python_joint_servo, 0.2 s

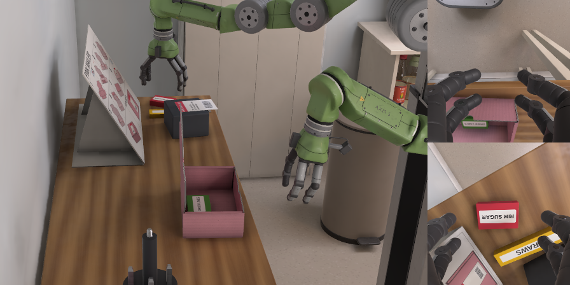R joints 32 48 17 27 35 -112 -153, 585 -527 78, -1 -3 -100, -92 39 0, 105, tips 18 -60 147, 18 60 147, -18 61 147, -18 -60 147. L joints -4 -54 46 127 49 -134 -36, 295 185 98, 21 0 -98, -1 100 0, 44, tips 19 30 147, 18 -30 146, -18 -30 147, -18 30 147. Torso joints 696. Base. Camera 612 1482 866, -9 -89 -45, -100 8 3
right.servo_j([0.564, 0.841, 0.301, 0.472, 0.605, -1.960, -2.666])
right.gripper.move(0.105)
right.move_thumb(0.018, -0.060, 0.147)
right.move_index(0.018, 0.060, 0.147)
right.move_middle(-0.018, 0.061, 0.147)
right.move_ring(-0.018, -0.060, 0.147)
left.servo_j([-0.071, -0.947, 0.798, 2.209, 0.855, -2.342, -0.630])
left.gripper.move(0.044)
left.move_thumb(0.019, 0.030, 0.147)
left.move_index(0.018, -0.030, 0.146)
left.move_middle(-0.018, -0.030, 0.147)
left.move_ring(-0.018, 0.030, 0.147)
torso.move(0.696)
base.move(0.000, 0.000, 0.000)

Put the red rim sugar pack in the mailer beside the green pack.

right.servo_j([0.562, 0.856, 0.272, 0.466, 0.590, -1.931, -2.678])
right.gripper.move(0.104)
right.move_thumb(0.018, -0.059, 0.147)
right.move_middle(-0.018, 0.060, 0.147)
right.move_ring(-0.018, -0.059, 0.147)
left.servo_j([-0.072, -0.947, 0.799, 2.208, 0.855, -2.343, -0.629])
left.move_thumb(0.019, 0.031, 0.146)
left.move_index(0.018, -0.031, 0.147)
left.move_middle(-0.018, -0.031, 0.147)
left.move_ring(-0.018, 0.031, 0.147)
